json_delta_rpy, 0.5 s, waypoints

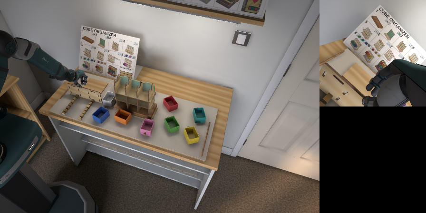R 48 599 137, 0 6 -100, 0 100 6, 11, tips 15 34 124, 21 60 125, 4 60 125. Base. Camera 781 -183 1108, -19 62 -76, 94 33 3

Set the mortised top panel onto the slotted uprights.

{"arm": {"position": {"x": -2.9, "y": 3.2, "z": -1.4}, "rotation": {"roll": -3.3, "pitch": -0.1, "yaw": 0.4}, "grip": 0.13, "thumb": {"thumb_x": -0.4, "thumb_y": -1.1, "thumb_z": 0.8}, "index": {"index_x": 0.0, "index_y": -0.1, "index_z": 1.0}, "middle": {"middle_x": 0.0, "middle_y": 1.1, "middle_z": 0.3}}, "base": {"forward": -0.2, "left": 0.0, "turn_left": 0.0}}
